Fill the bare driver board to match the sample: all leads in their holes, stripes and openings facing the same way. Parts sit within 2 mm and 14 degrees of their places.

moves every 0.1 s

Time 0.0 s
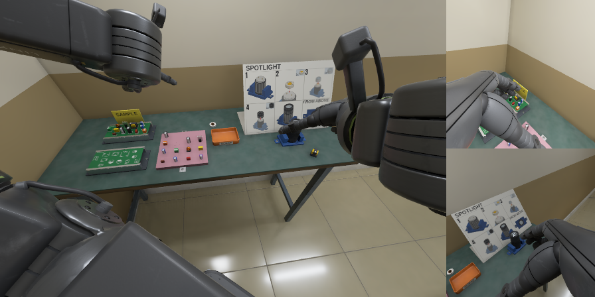C546 R536542310459567561584501555080t513490603i518589604m503590605r489590602l476588586e599499236 L457543351521566573596500472080t513510603i518411604m503411605r489410602l476412586e411492276

R500499499 L500499499
hold
Li501500500r500509501l500502501
R500500498 Lm501500500r500536496l502520506
Li502500500m502500500r502553473l505545497
Lr502543457l506551473
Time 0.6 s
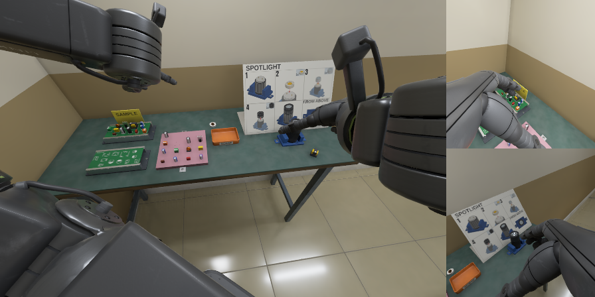C546 R536543310459567561583501555080t513490603i518589604m503590605r489590602l476588586e599499236 L457542351521566572596500472080t513510603i519411604m504411605r489448595l479436591e411492276

Lr502519463l503531461
Ll501509472
Ll500499487
Lr500499496l501499495
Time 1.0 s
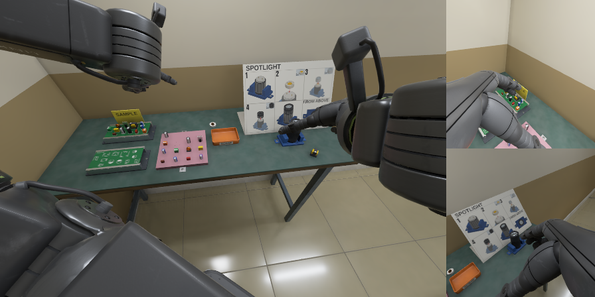C546 R536543310459567561583501555080t513490603i518589604m503590605r489590602l476588586e599499236 L457542351521566572596500472080t513511603i520411604m505411605r491467559l482467553e411492276

R500498499 L500498498l501500497
R500494499e500495500 L500494498r500500498e500495500
R500489499e500490500 L500489498r500500499e501489501
R500483498e500483500 L500483498e501482501
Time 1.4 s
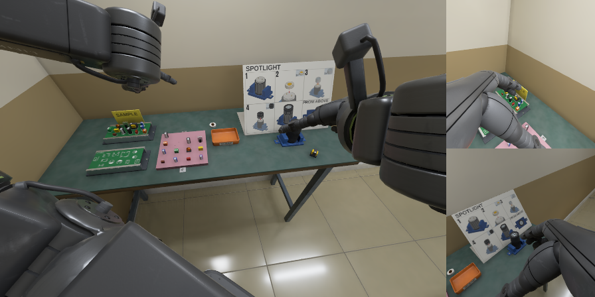C546 R536542310459568561583501555080t513490603i518589604m503590605r489590602l476588586e599498236 L457542351521566572596500472080t513511603i520411604m505411605r492467556l482467550e411492276

R500477498e500478500 L500477498e501477501
R500472498e500474499 L500471499e500474500
R500466499e500472498 L500466499e500472498
R500468499e500472499 L500468499e500472499
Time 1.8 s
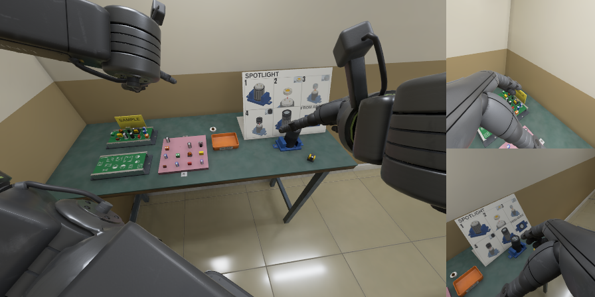C546 R536542310459568561583501555080t513490603i518589604m503590605r489590602l476588586e599497236 L457542351521566573596500472080t513511603i520411604m505411605r492467556l482467550e410491275

R500469499e500473499 L500469498e500472499
R501473498e501474500 L500473498e500473501
R501473498e501474500 L501473498e500473501
R500472498e500473500 L501472499e501473501
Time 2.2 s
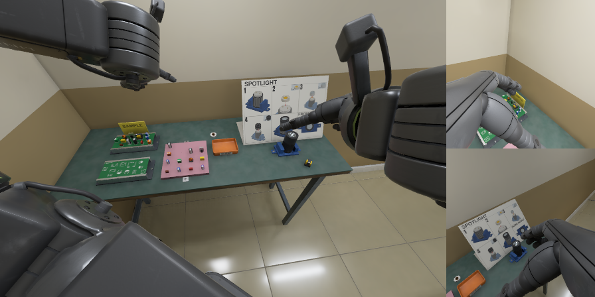C546 R536541310459568561583501555080t513490603i518589604m503590605r489590602l476588586e599499235 L457541351521566572596500472080t513511603i520411604m505411605r492467556l482467550e410492275

R500473499e500473500 L500473499e501473501
R500472499e500473500 L500472499e500473500
R500474499e500474501 L500473498e500473501
R500472498e500474500 L500472498e500473500
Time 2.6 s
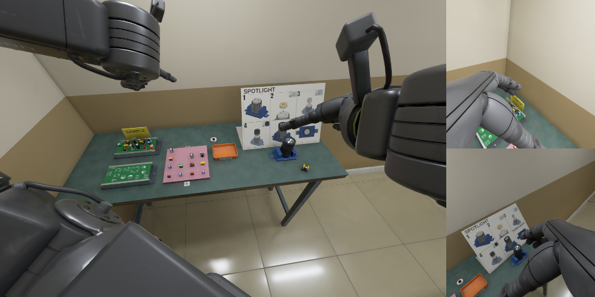C546 R536541310459568561583501555080t513490603i518589604m503590605r489590602l476588586e599498235 L458541351521566572596500472080t513511603i520411604m505411605r492467556l482467550e411492275

R500473498e500474501 L500473498e500473501
R500472498e500473500 L500472498e500473500
R500473499e500473500 L500472498e500473501
R500472499e500473500 L500472499e501473500
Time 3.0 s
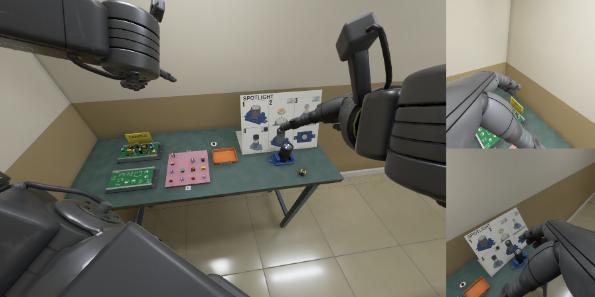C546 R536541310459568561583501555080t513490603i518589604m503590605r489590602l476588586e599498235 L457541351521566572596500472080t513511603i520411604m505411605r492467556l482467550e410492275

R500473499e500474500 L500473499e501473501
R500473498e501474500 L500473499e501473501
R501474498e501474500 L500473498e500473501
R501473498e501473500 L500472498e500473501
